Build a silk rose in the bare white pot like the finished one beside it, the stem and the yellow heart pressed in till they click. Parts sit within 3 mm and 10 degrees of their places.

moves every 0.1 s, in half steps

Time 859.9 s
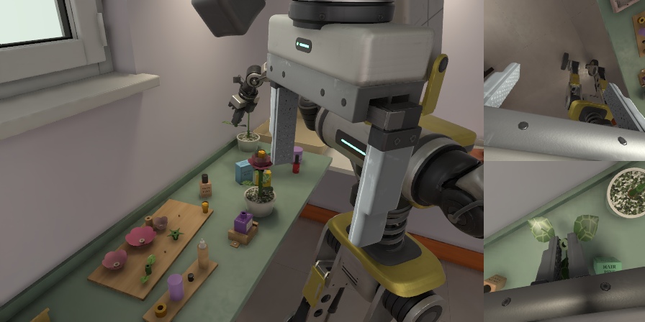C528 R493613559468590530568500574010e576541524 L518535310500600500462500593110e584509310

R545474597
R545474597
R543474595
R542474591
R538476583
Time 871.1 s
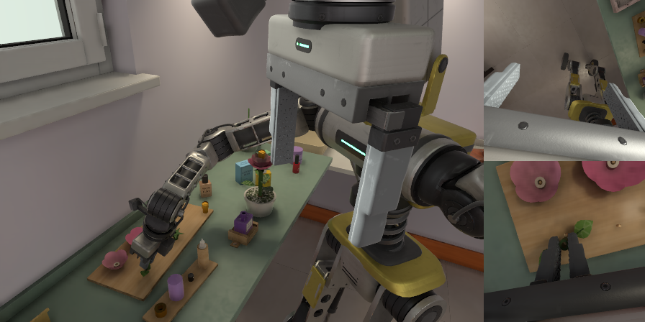C528 R441649404465593515540500591011e482596465 L518535310500600500462500593110e584509310

R510456522
R518462549500502500500
R527470575500506500500
R533478592
R536480597500506500500
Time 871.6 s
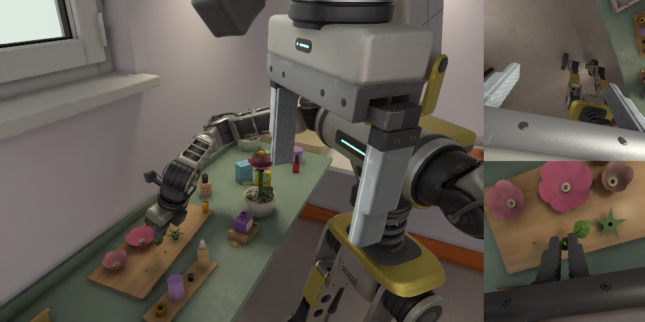C528 R448641422465592516543501590010e484592481 L518535310500600500462500593110e584509310

R538480599501506499500e532474596
R535480599501506499500e537466593
R535480599501506499500
R536480600501506499500
R536480600500506500500
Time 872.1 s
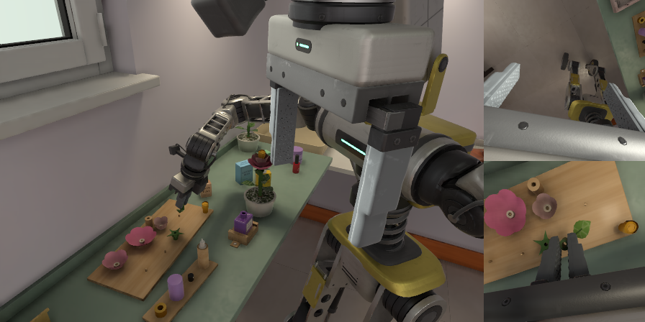C528 R458635449467592518548500588010e495584506 L518535310500600500462500593110e584509310

R535480599500506500500
R535480599501506499500
R536478600501506499500
R536478600500506500500
R536478597500506500500
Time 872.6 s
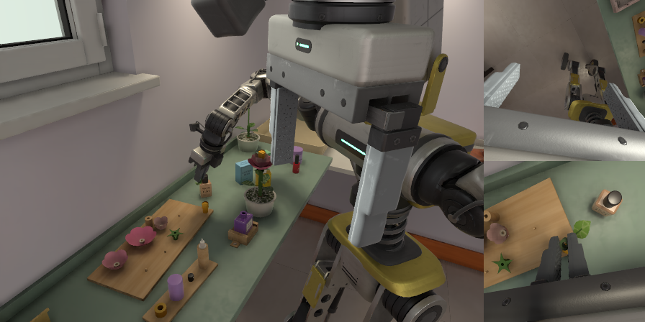C528 R467629477468593520553500585010e517568526 L518535310500600500462500593110e584509310

R538480599501506499500
R536480600501506499500e607432524
R536478600500506500500e613436512
R535478599500506500500e606444501
R536478600500506500500e600452490
